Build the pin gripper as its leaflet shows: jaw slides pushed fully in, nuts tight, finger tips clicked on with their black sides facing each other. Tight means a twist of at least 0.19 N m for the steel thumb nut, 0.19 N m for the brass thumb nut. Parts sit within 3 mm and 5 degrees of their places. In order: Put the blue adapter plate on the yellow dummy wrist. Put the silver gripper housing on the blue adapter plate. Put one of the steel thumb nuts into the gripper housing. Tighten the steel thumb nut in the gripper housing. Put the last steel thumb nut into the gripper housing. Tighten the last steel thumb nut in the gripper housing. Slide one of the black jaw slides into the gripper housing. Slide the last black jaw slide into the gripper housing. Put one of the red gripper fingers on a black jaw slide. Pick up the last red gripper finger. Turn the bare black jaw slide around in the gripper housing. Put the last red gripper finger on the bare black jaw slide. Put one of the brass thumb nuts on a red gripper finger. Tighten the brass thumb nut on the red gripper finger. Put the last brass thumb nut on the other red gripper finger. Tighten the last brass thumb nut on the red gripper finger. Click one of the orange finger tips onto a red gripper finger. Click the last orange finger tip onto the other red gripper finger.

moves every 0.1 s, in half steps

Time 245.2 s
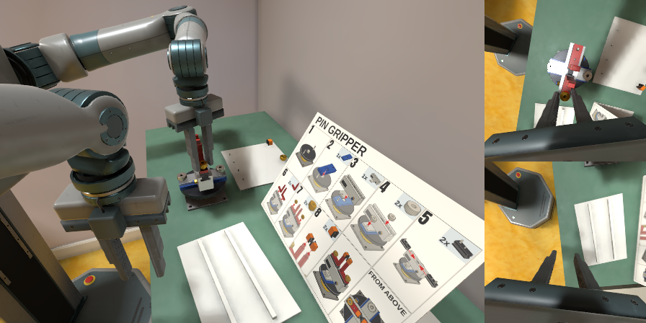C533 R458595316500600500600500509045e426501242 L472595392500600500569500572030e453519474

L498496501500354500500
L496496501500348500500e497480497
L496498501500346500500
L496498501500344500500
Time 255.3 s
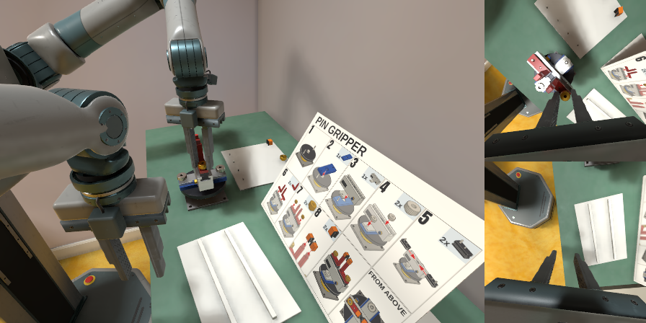C533 R458595316500600500600500509045e426501242 L472595392500600500597500475030e447492465

hold
hold
L496498501500500500470
hold
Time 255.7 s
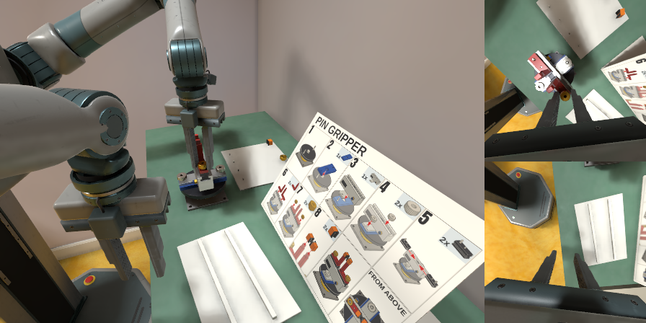C533 R458595316500600500600500509045e426501242 L472595392500600500597500477023e447492465

hold
hold
L498498501500508500500
L498498501500546500500
L498498501500592500500e510528511
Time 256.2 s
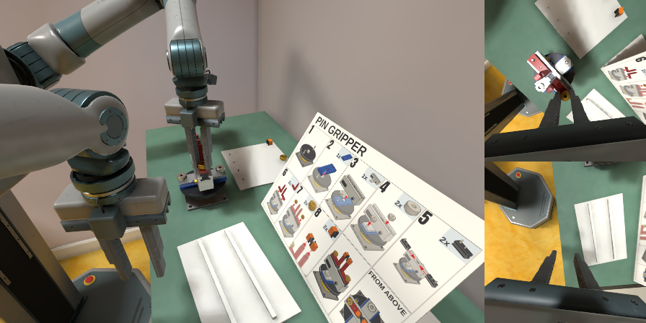C533 R458595316500600500600500509045e426501242 L472595392500600500596500471023e447492465

L498498501500628500500
L497498503501646502500e512538517
L497498503501652502500
L496498501500654500500e511538513
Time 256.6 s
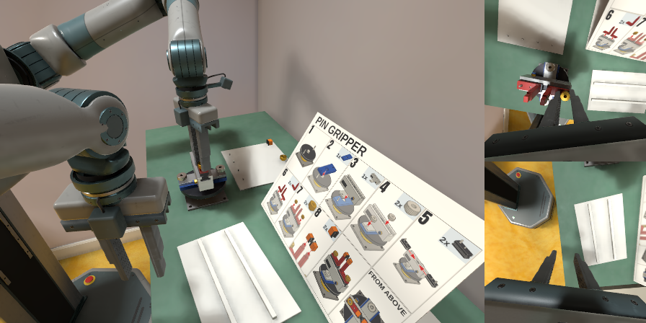C533 R458595316500600500600500509045e426501242 L472595392500600500554500416023e448497468

L496498501500656500500
L496498501500656500500e509536510
L497498503501656502500
L497498503501656502500e509534508
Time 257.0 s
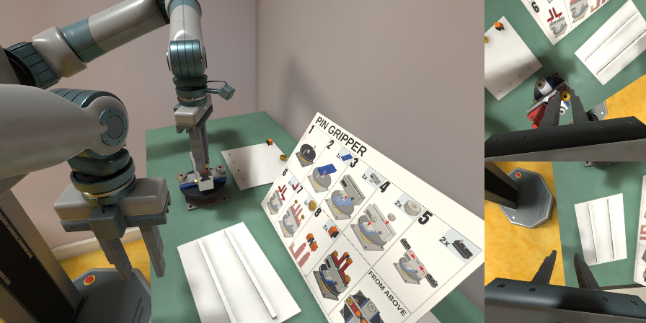C533 R458595316500600500600500509045e426501242 L472595392500600500474500404023e450503470

L497498503500656500500
L497498503500656500500
L497498503500656500500e508530504
L497498503502656499500
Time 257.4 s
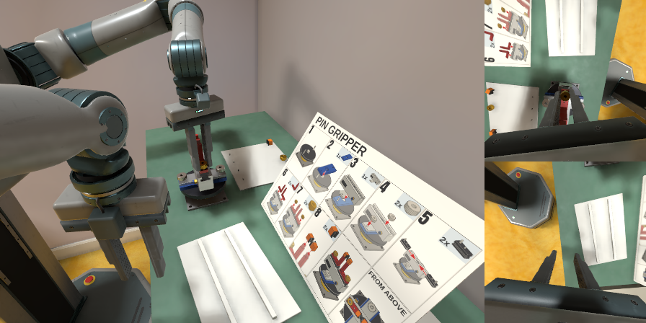C533 R458595316500600500600500509045e426501242 L472595392500600499411500455023e450508472

L497500503502656499500
L497500503502656499500e507526502
L499498503500656500500
L499498503500656500500e505522503
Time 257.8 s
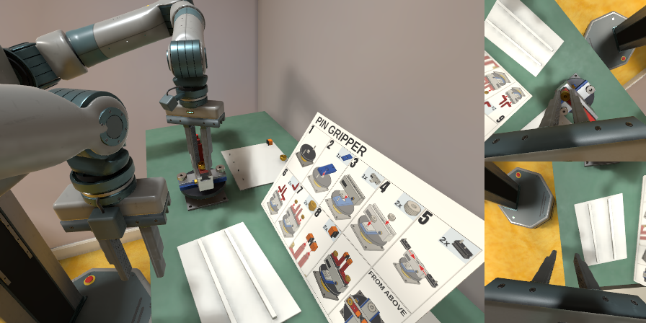C533 R458595315500600500600500509045e426501242 L472595392500600500406500535023e451512473

L499498503500656500500
L497498503500656500500
L497498503500656500500e504522501
L497498503500656500500
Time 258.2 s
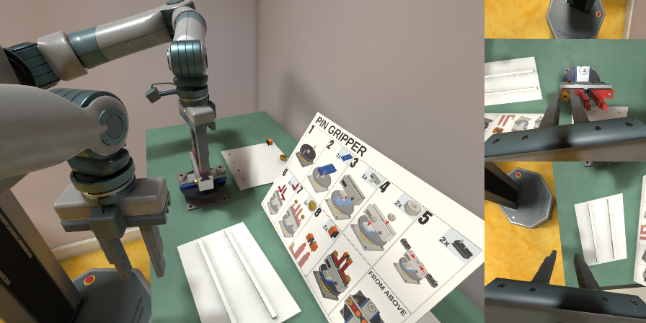C533 R458595316500600500600500509045e426501242 L472595392500600500463500593023e452515474

L497498503500658500500
L497498503500658500500e503520503
L499498503500656500500
L499498503500648500500
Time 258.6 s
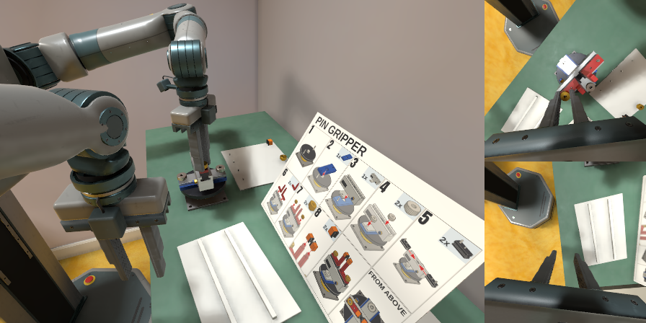C533 R458595316500600500600500509045e426501242 L472595392500600500545500589023e452518474

L499498503500610500500
hold
hold
L496498501502510499500
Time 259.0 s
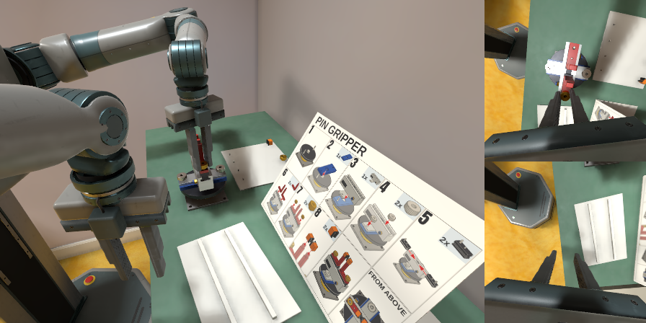C533 R458595316500600500600500509045e426501242 L472595392500600500580500560023e453521475

hold
hold
L496498501500500500510
L496498501500500500507
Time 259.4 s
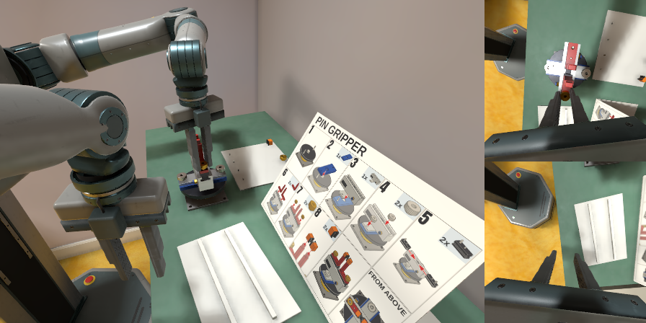C533 R458595316500600500600500509045e426501242 L472595392500600500581500558025e453520474

hold
L498498501
L498498501500494500500
L498498501500454500500e500488494
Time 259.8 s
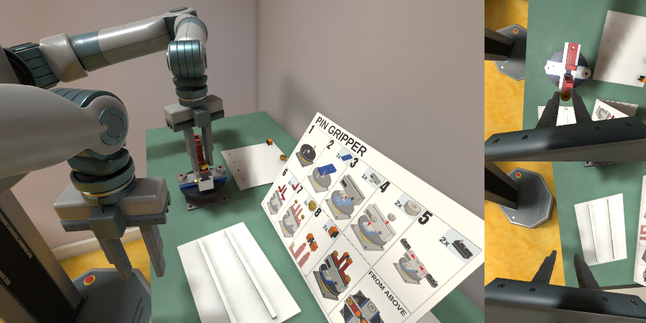C533 R458595316500600500600500509045e426501242 L472595392500600500581500559030e453520474

L498498501500410500500
L498498501500372500500
L499498503500354500500e499484496
L499498503500348500500
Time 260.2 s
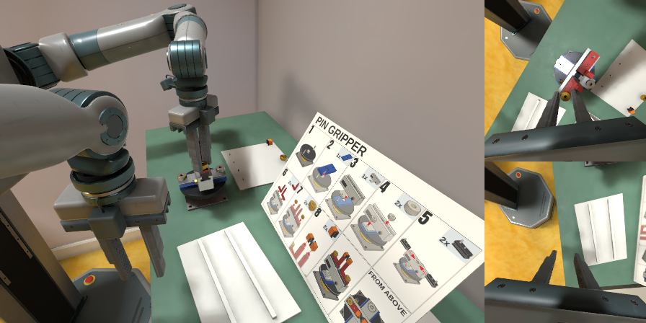C533 R458595316500600500600500509045e426501242 L472595392500600500538500593030e452518474

L499498503500346500500
L498498501500344500500e498482494
L498498501500344500500
L498498501500344500500e496476495
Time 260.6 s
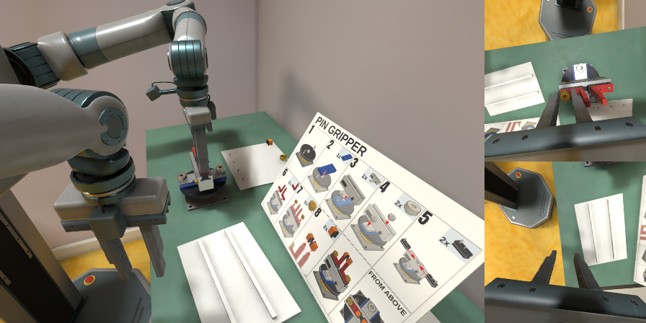C533 R458595316500600500600500509045e426501242 L472595392500600500457500590030e452515474

L498498501500344500500
L498498501500344500500
L498498501500344500500e498478492
L498498501500344500500
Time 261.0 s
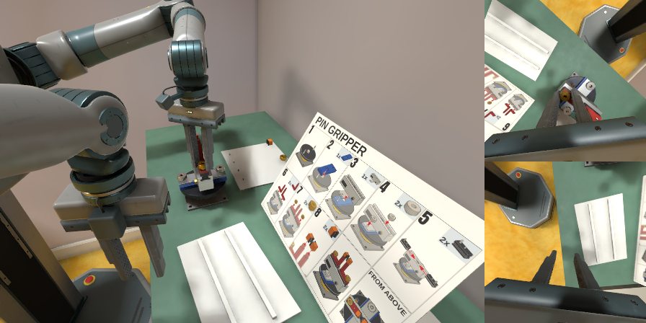C533 R458595316500600500600500509045e426501242 L472595392500600500404500529030e451512473

L496498501500344500500
L496498501500344500500e496474489
L498498501500344500500
L498498501500344500500
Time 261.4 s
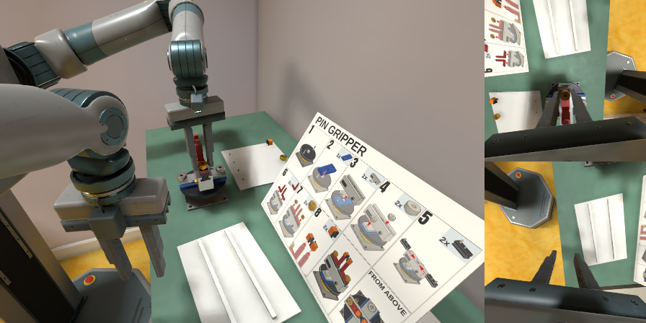C533 R458595316500600500600500509045e426501242 L472595392500600500414500449030e451507472

L498498501500344500500e496472487
L498498501500344500500
L499498503500344500500
L499498503500344500500e494470487
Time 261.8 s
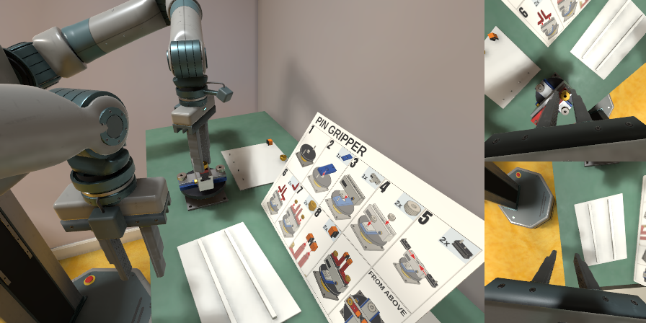C533 R458595316500600500600500509045e426501242 L472595392500600500480500402030e450503470

L497498503500344500500
L496498501500344500500e492464482
L498498501500344500500
L498498501500344500500
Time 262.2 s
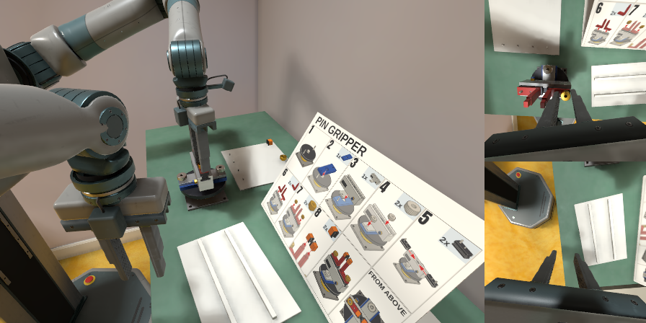C533 R458595316500600500600500509045e426501242 L472595392500600500559500419030e448497468

L498498501500350500500e492466482
L498498501499390498500
L498498501500434500500
hold
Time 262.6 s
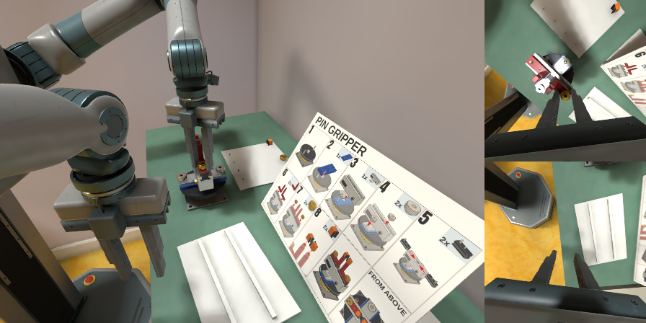C533 R458595316500600500600500509045e426501242 L472595392500600500596500472030e447493465

L499498503
hold
hold
L496498501499500498470
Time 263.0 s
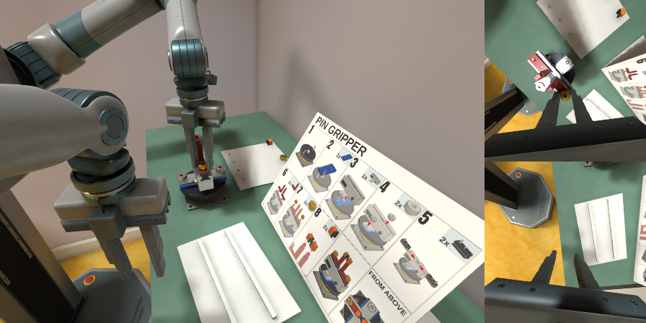C533 R458595316500600500600500509045e426501242 L472595392500600500597500477030e447492465

hold
hold
hold
L499500503500508500500
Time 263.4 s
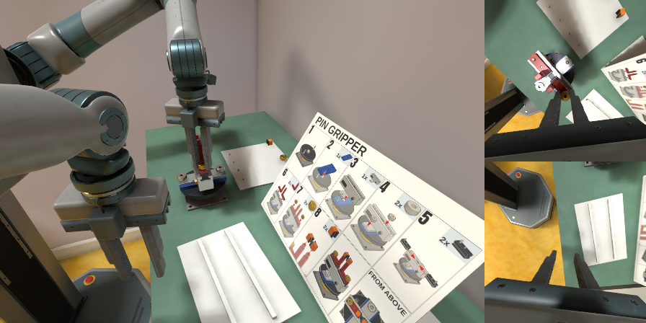C533 R458595316500600500600500509045e426501242 L472595392500600500597500477022e447492465

L498500501500546500500
L498500501500590500500
L499500503500626500500e511536515
L499500503498644501500
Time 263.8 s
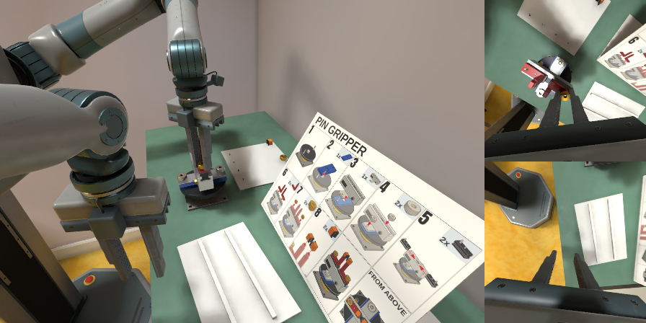C533 R458595316500600500600500509045e426501242 L472595392500600501583500444022e448495467

L499500503498652501500
L498498501500654500500e509538516
L496500501500654500500
L496500501500654500500e509532508
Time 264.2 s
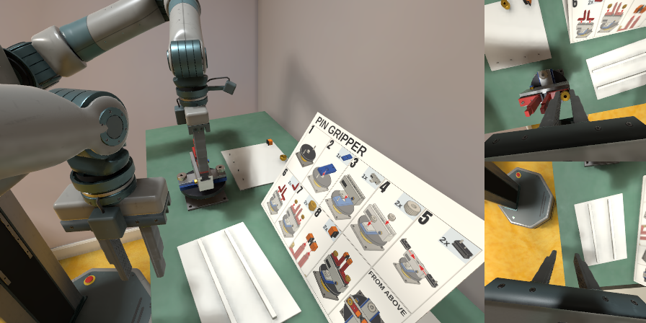C533 R458595316500600500600500509045e426501242 L472595392500600500516500401022e449501469

L496500501500654500500
L497498503500654500500
L497498503500654500500e508534510
L497498503500654500500
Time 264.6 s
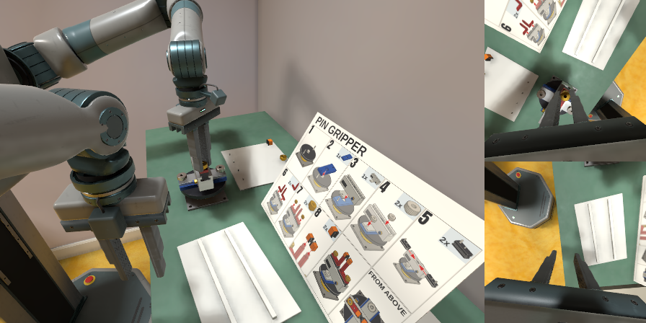C533 R458595316500600500600500509045e426501242 L472595392501600500439500421022e450506471

L497498503501654502500e506528506
L497500503501654502500
L497500503501654502500e507526502
L497500503500654500500
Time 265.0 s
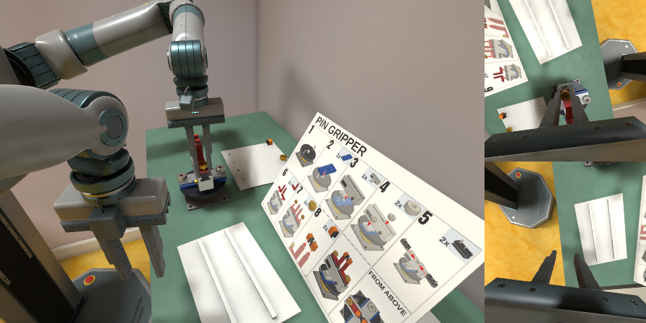C533 R458595315500600500600500509045e426501242 L472595392500600500400500491022e451510473

L497498503500654500500
L497498503500656500500e506528504
L497498503500656500500
L497498503500656500500e504520501
